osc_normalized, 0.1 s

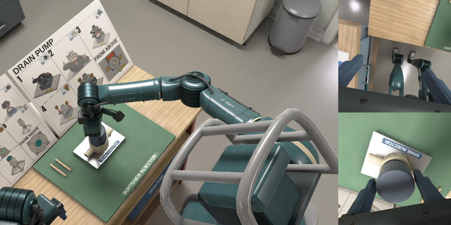R 567 -122 107, 0 0 -100, -61 79 0, 67. L 383 228 322, -1 0 -100, 0 -100 0, 110. Base. Camera 59 265 1208, 28 -46 -84, -80 -59 5

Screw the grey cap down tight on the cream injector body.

[0.000, 0.000, 0.000, -0.008, -0.005, 0.338, -0.22, 0.000, 0.000, 0.000, 0.000, 0.000, 0.000, -1.00, 0.000, 0.000, 0.000]
